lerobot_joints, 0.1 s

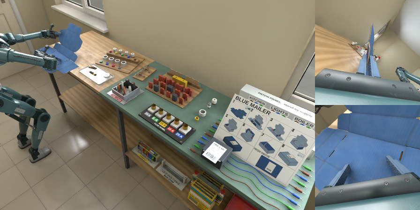R joints 66 40 -99 122 13 -54 71, 448 -34 838, 64 43 -64, 57 -82 2, 105. L joints 50 22 -30 41 139 -68 -66, 657 146 949, 37 -92 16, -80 -23 55, 8. Torso joints 363. Base. Camera -190 -1788 1810, 56 49 -67, 67 -75 1
{"right_j1.pos": 66.1, "right_j2.pos": 40.3, "right_j3.pos": -99.4, "right_j4.pos": 121.9, "right_j5.pos": 12.6, "right_j6.pos": -54.3, "right_j7.pos": 70.9, "right_grip.pos": 96, "left_j1.pos": 49.7, "left_j2.pos": 21.6, "left_j3.pos": -30.4, "left_j4.pos": 41.1, "left_j5.pos": 138.7, "left_j6.pos": -67.6, "left_j7.pos": -66.3, "left_grip.pos": 7, "t1.pos": 363.0, "forward.pos": 0.0, "left.pos": 0.0, "turn_left.pos": 0.0}

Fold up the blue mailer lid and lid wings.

{"right_j1.pos": 65.7, "right_j2.pos": 40.4, "right_j3.pos": -99.7, "right_j4.pos": 120.6, "right_j5.pos": 14.2, "right_j6.pos": -52.4, "right_j7.pos": 71.2, "right_grip.pos": 96, "left_j1.pos": 49.8, "left_j2.pos": 22.4, "left_j3.pos": -29.6, "left_j4.pos": 42.3, "left_j5.pos": 138.1, "left_j6.pos": -73.3, "left_j7.pos": -72.0, "left_grip.pos": 8, "t1.pos": 362.2, "forward.pos": 0.0, "left.pos": 0.0, "turn_left.pos": 0.0}
